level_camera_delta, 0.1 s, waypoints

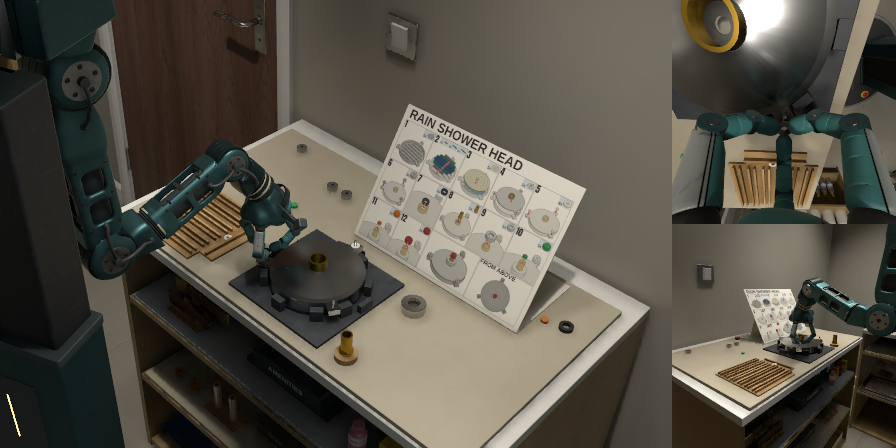R -104 1098 1327, -1 100 1, -95 -1 -32, 12, tips 0 -14 136, 12 7 137, -13 7 136. Base. Camera 1171, 2 61 79, 100 -3 0

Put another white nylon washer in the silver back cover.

R499500500500499499488t500503498i495497497m504498497 B500500500
